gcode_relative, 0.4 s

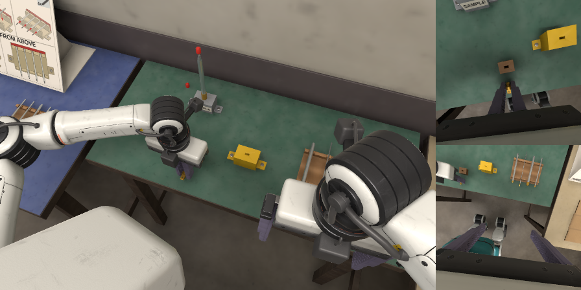R 313 -202 284, 0 0 -100, 0 -100 0, 128. L 472 94 24, 0 0 -100, -10 -99 0, 15. Camera 174 -123 797, 45 18 -87, 31 -95 -4

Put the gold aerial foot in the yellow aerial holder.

T2 G91 G1 X2.5 Y-2.5 Z8.0 A-0.1 B-2.9 C0.5 S9.0
